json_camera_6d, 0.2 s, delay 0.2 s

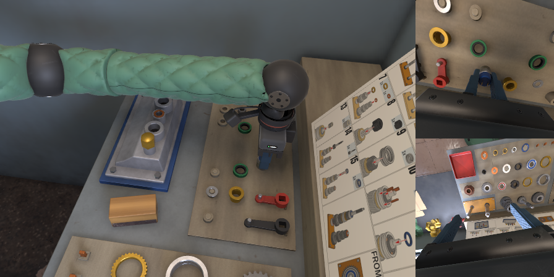R -94 290 12, -2 65 76, 6 -75 65, 110. L 126 44 720, -2 66 75, 15 -74 65, 24. Base. Camera 601, 2 -65 -76
{"right": {"position": [-0.094, 0.290, 0.012], "rotation": [-0.998, -0.063, 0.022, 0.062, -0.754, 0.654], "gripper": 0.110}, "left": {"position": [0.126, 0.044, 0.720], "rotation": [-0.989, -0.125, 0.079, 0.146, -0.744, 0.652], "gripper": 0.024}, "base": [0.000, 0.000, 0.000]}

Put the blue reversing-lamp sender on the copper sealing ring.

{"right": {"position": [-0.094, 0.290, 0.012], "rotation": [-0.998, -0.062, 0.022, 0.062, -0.754, 0.654], "gripper": 0.110}, "left": {"position": [0.116, 0.022, 0.700], "rotation": [-0.996, -0.077, 0.043, 0.086, -0.754, 0.651], "gripper": 0.000}, "base": [0.000, 0.000, 0.000]}
